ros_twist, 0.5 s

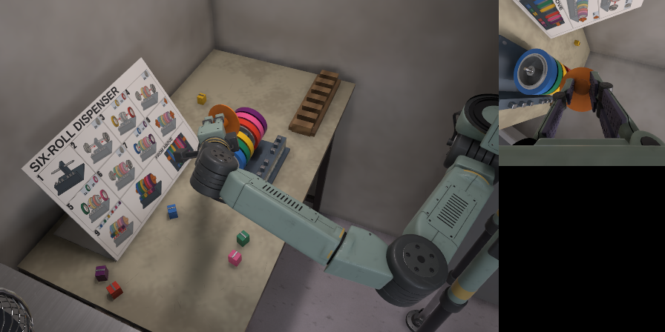R 708 304 220, 65 -64 -41, 42 -15 90, 26. Base. Camera 180 765 864, 45 -49 -74, -74 -67 -1

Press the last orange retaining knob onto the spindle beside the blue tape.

twist: {linear: {x: -0.043, y: 0.087, z: -0.181}, angular: {x: -0.41, y: 0.10, z: 0.21}}
gripper: {position: 0.000}
cmd_vel: {linear: {x: 0.000, y: 0.000}, angular: {z: 0.000}}
